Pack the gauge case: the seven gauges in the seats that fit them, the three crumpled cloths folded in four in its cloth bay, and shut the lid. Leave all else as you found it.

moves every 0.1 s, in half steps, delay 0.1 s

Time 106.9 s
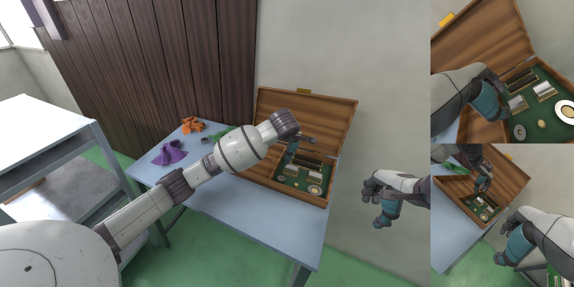C538 R599631327500600500528500596055t521520653i530595654m505596654e603616195 L568655414500600500451500413043t522474653i530410655m506410654e450650374

L421500555e433510529
L423500553
L423500553
L423502553
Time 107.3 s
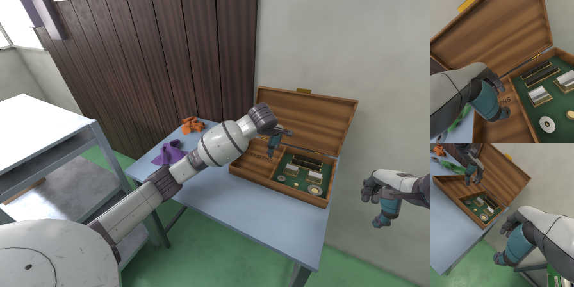C538 R599631328500600500528500596055t521520653i530595654m505596654e603616195 L553655424500600501451501413043t522474653i530410655m506410654e440652378

L423500553500498500500
L423500555e438502519
L423500553
L423500553
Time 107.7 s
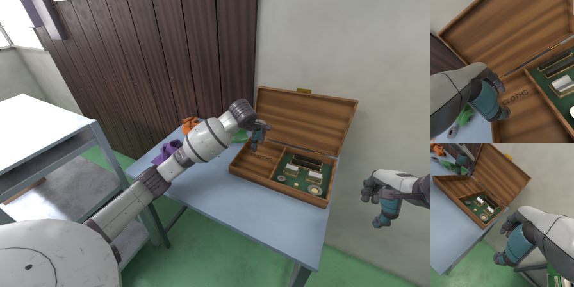C538 R599631328500600500528500596055t521520653i530595654m505596654e603616194 L538655435501600501452501412043t522474653i530410655m506410654e427654382

L423502553498498500500
L423500555
L423500553
L421500553500498502500e441496510
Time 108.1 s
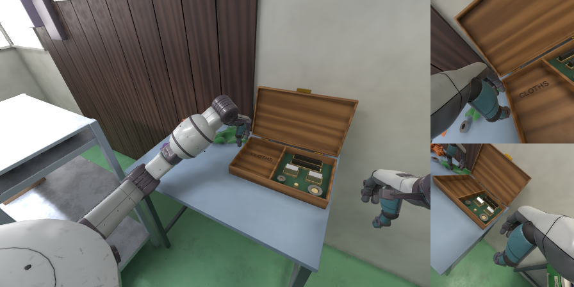C538 R599631328500600500528500596055t521520653i530595654m505596654e603616194 L520655447501600500453500412043t522474653i530410655m506410654e413655385

L423500553e439494509
L423500553
L423500553500498500500
L423500555
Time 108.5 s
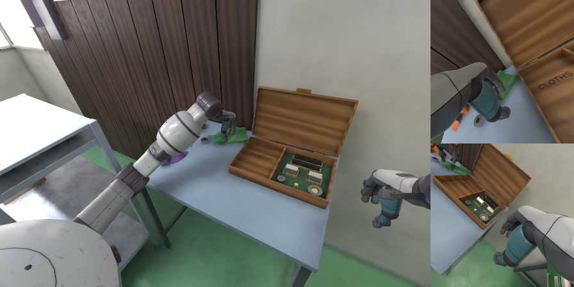C538 R599631328500600500528500596055t521520653i530595654m505596654e603616195 L505655457500600500454500411043t522474653i530410655m506410654e404654386

L423500555
L423500553
L421500553
L425502553502498500500
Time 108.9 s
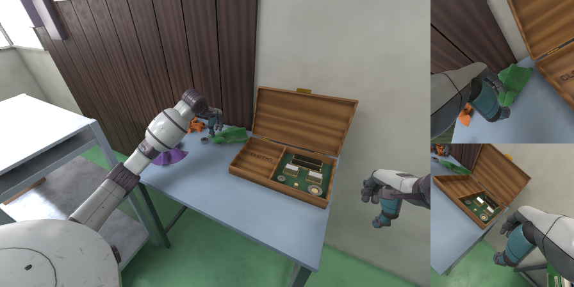C538 R599631328500600500528500596055t521520653i530595654m505596654e603616195 L487655469500600500454500411043t522474653i530410655m506410654e392653387

L432510548e458494500
L443522538500498500500
L465534523
L487540508
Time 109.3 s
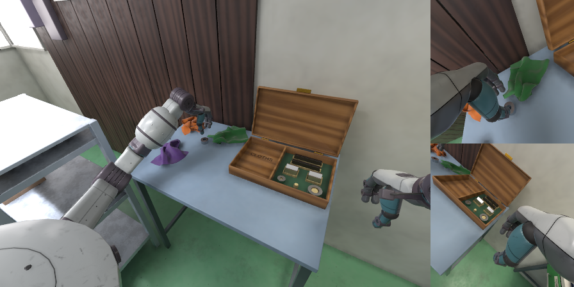C538 R599631328500600500528500596055t521520653i530595654m505596654e603616195 L474658478500600500455500411043t522474653i530410655m506410654e385654386

L500528502
hold
hold
L500500498
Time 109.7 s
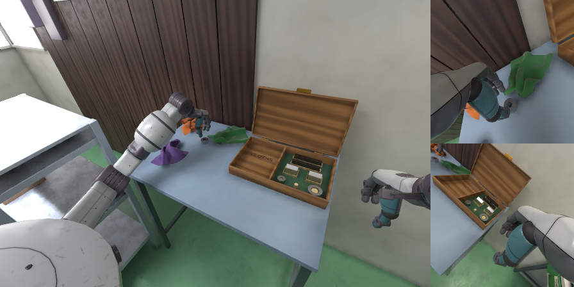C538 R599631328500600500528500596055t521520653i530595654m505596654e603616195 L474663479500600500455500411043t522474653i530410655m506410654e385655386

Lt500502500i500498499m500498500
L500504500500494500500t500505500i500495499m500495500
L500506502500486500500t500506500i500494500m500494500
L500510500500478500500
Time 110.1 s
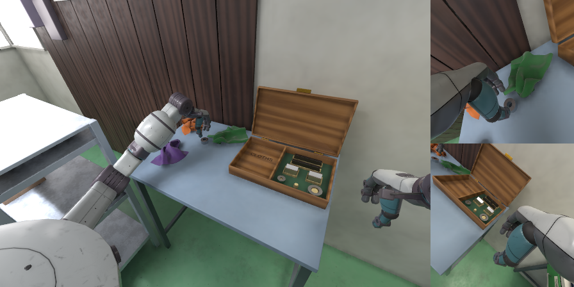C538 R599631328500600500528500596055t521520653i530595654m505596654e603616195 L473663479500600500458500409049t521477653i530407654m506407654e385656386

L500512500500472500500
L500514500500470500500
L502512502500468500500
L502512502500468500500
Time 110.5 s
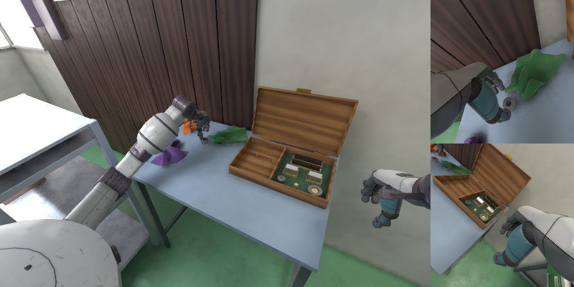C538 R599631328500600500528500596055t521520653i530595654m505596654e603616195 L473665479500600500474500404055t521480653i530404655m506404654e386657385

L502514502500470502500
L500514500500470502500
L500514500500470500500
L500516500500474500500e516500502
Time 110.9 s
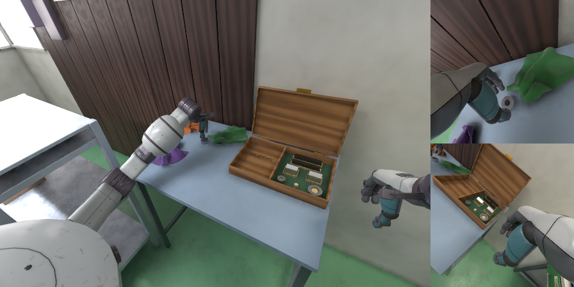C538 R599631328500600500528500596055t521520653i530595654m505596654e603616195 L473668479501600500499500400055t521480653i530404655m506404654e391659385

L500520502500478502500
L500526502500488502500
L500532500
L500530500
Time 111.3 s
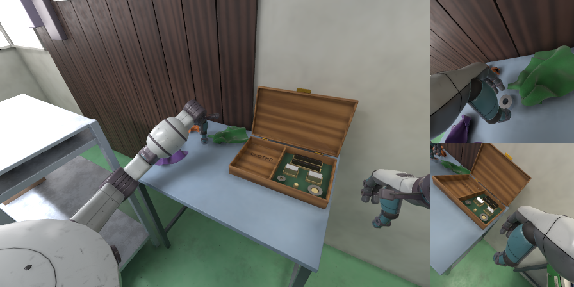C538 R599631327500600500528500596055t521520653i530595654m505596654e603616195 L473673479500600500511500401055t521480653i530404655m506404654e393660384

L500522500500500500500
hold
L500504500
L500500500
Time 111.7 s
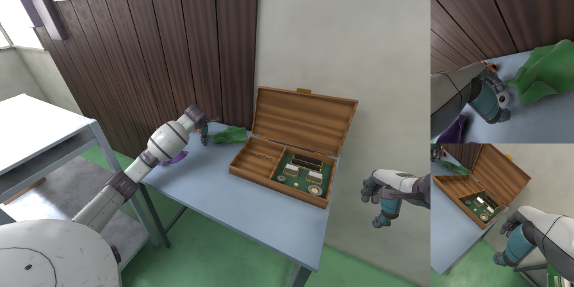C538 R599631328500600500528500596055t521520653i530595654m505596654e603616195 L473677479500600500511500401055t521480653i530404655m506404654e392662384

hold
Lt500496500i500502500m500502500
Lt500493500i500506500m500505500
Lt500490500i500509500m500508500
Lt500489500i500510500m500510500
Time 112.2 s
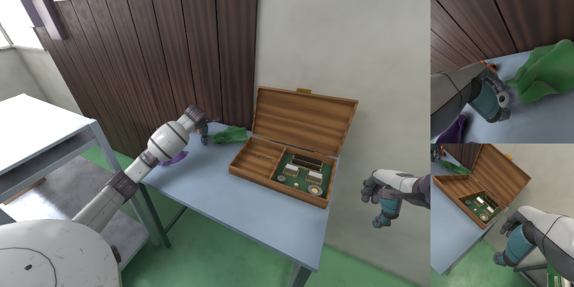C538 R599631328500600500528500596055t521520653i530595654m505596654e603616195 L473677479500600500511500401044t521473653i530410655m506409654e392662384

Lt500490500i500511500m500511500
Lt500503500i500500499m500511500
Lt501489497i499509497m500502498
Lt502474492i499516495m501504497
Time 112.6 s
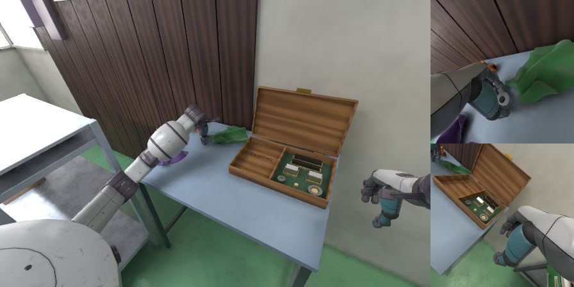C538 R599631328500600500528500596055t521520653i530595654m505596654e603616195 L473676479500600500511500401037t522473654i530414654m505417655e392662384

Lt502470491i500516496
Lt502475493i500515496
Lt503475494i499517496m500507498
Li499518496
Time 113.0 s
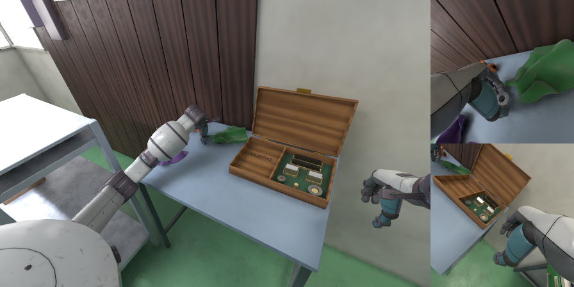C538 R599631327500600500528500596055t521520653i530595654m505596654e603616195 L473677479500600500511500401035t521470653i531414654m506414654e392662384

Lt504474493
Lt504473492i499519495m500508497
hold
Lt504472492
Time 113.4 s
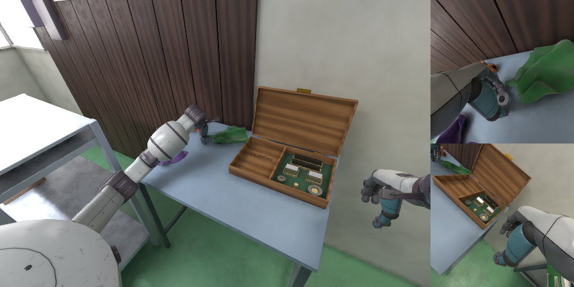C538 R599631327500600500528500596055t521520653i530595654m505596654e603616195 L473677479500600500511500401035t521470653i530414655m505415654e392662384

Lt504471491i500520494m501508497
L500498500t504470491i500521494m501509497
L500482500
L502462500500502500500t504469491i499521494
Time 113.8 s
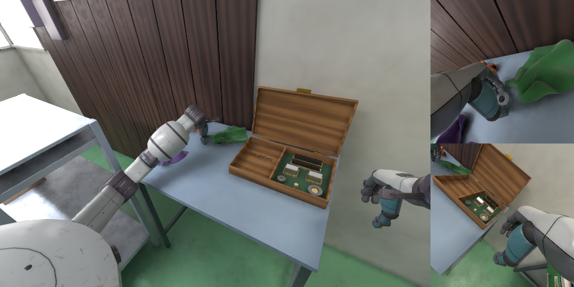C538 R599631328500600500528500596055t521520653i530595654m505596654e603616195 L473676479500600500511500401035t521470653i530414655m506415654e393661384

L503436495500504500500t505467489i499523493
L507422491500506500500t505466489m501510497
L519428479500512500500e506466511
L536452467500520500500
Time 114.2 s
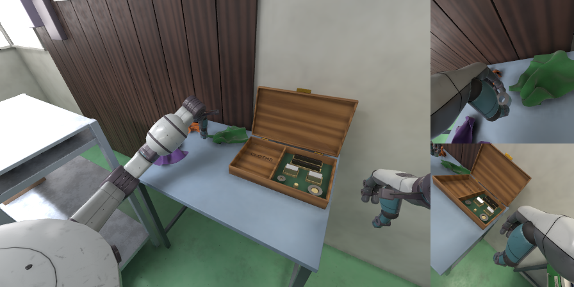C538 R599631328500600500528500596055t521520653i530595654m505596654e603616195 L475662477500600500506500400035t521469653i530414655m506415654e394656386

L552476452500526500500
L563490443500530500500
L568496438500532500500
L570498438500532500500
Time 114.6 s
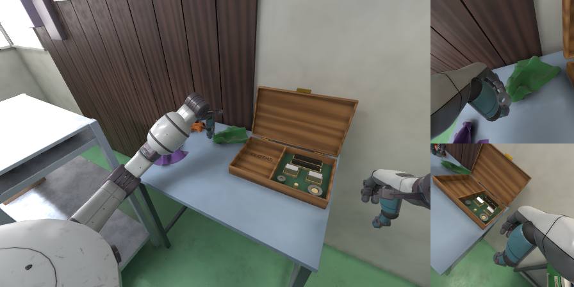C538 R599631328500600500528500596055t521520653i530595654m505596654e603616195 L486659468500600501489501401035t521469653i531414655m506415654e396656386

L568498438498532500500e518506498
L568496436498532500500e520504497
L568496436500532498500e522506497
L570496436500530498500
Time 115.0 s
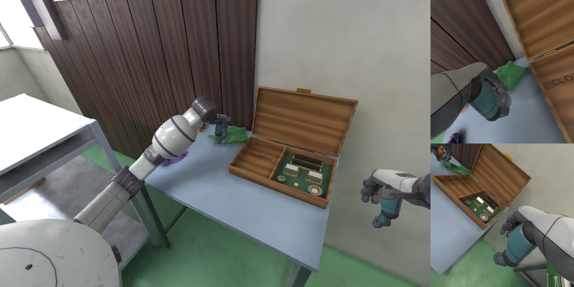C538 R599631328500600500528500596055t521520653i530595654m505596654e603616195 L500659455499600500466500406035t521469653i531414655m506415654e399658385

L568498438500530500500
L568496438498532500500
L568498438498532498500
L568496438500530498500
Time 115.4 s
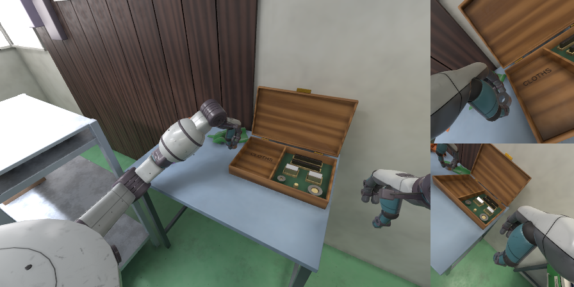C538 R599631328500600500528500596055t521520653i530595654m505596654e603616195 L516659441500600500444500417035t521469653i531414655m506415654e407660384

L568498436500530500500e534500495
L568496436500532500500
L568496438500532498500
L568498438498532498500
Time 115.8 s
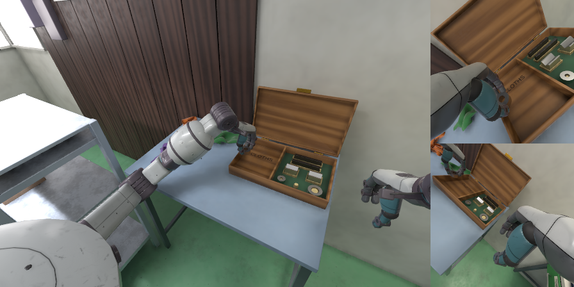C538 R599631328500600500528500596055t521520653i530595654m505596654e603616195 L528658429500600501429500430035t521469653i531414655m506415654e413660383

L568498438498530500500
L568496438500530500500t506466489
L568496436500530498500
L568498436500532498500
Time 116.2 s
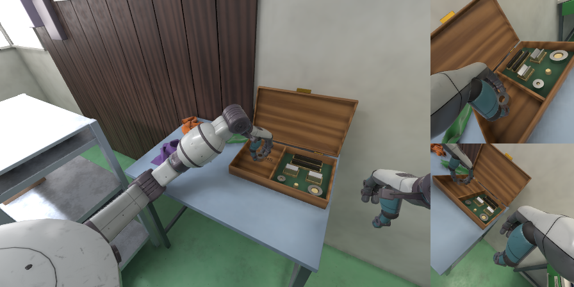C538 R599631328500600500528500596055t521520653i530595654m505596654e603616195 L544658415500600500414500449035t522469653i531414655m506415654e425660381

L568498436500532500500e549490489
L568498438500532500500e549486489
L568496438500530498500
L568496438500530498500
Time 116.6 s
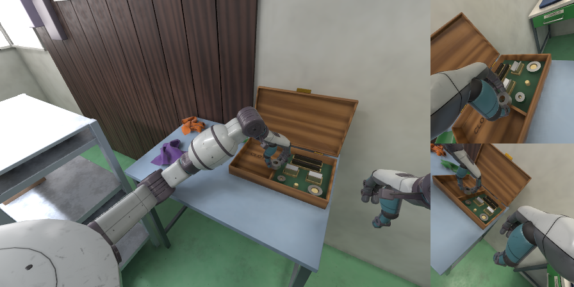C538 R599631328500600500528500596055t521520653i530595654m505596654e603616195 L558658402500600500405500470035t522469653i531414655m506415654e436658378

L568498438500530500500
L566502440500530500500
L554518450500524498500
L536536467500516498500
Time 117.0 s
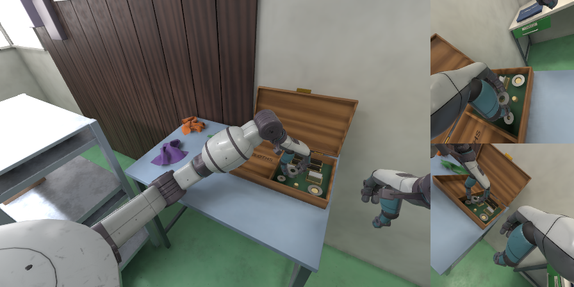C538 R599631328500600500528500596055t521520653i530595654m505596654e603616195 L571658391499600501401500488035t522469653i531414655m506415654e445656374

L516548484498508498500
L505544495
L500528500500500500500
hold
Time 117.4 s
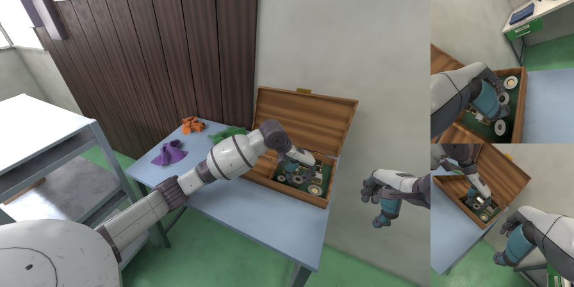C538 R599631328500600500528500596055t521520653i530595654m505596654e603616195 L574667388500600500400500494035t522469653i531414655m506415654e448660371

hold
hold
hold
L499502504
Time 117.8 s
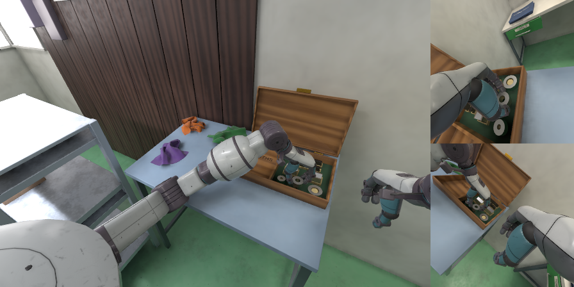C538 R599631327500600500528500596055t521520653i530595654m505596654e603616195 L574668388500600500400500494035t522470653i531414655m506415654e448661371

L499504506
L501506506
L500506502
L500506500
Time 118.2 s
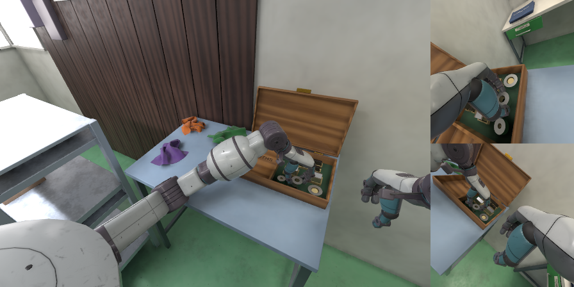C538 R599631328500600500528500596055t521520653i530595654m505596654e603616195 L574669389500600500400500494035t522469653i531414655m506415654e447661371

L500508500
L500508500
L500508500
L500506500
